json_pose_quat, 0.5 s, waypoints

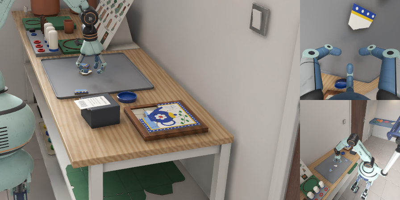R 78 -455 46, 2 -9 -100, 2 -100 9, 47, tips 0 -31 133, 28 16 133, -28 16 133. Base. Camera -1803 6 813, 85 -33 -42, -34 -94 4
{"arm": {"position": [0.078, -0.455, 0.046], "rotation": [0.044, 0.999, 0.008, 0.009], "gripper": 0.047, "thumb": [0.000, -0.031, 0.133], "index": [0.028, 0.016, 0.133], "middle": [-0.028, 0.016, 0.133]}, "base": [0.000, 0.000, 0.000]}

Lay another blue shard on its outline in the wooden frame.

{"arm": {"position": [0.156, -0.435, 0.024], "rotation": [0.059, 0.978, 0.198, 0.016], "gripper": 0.048, "index": [0.027, 0.016, 0.133], "middle": [-0.027, 0.016, 0.133]}}
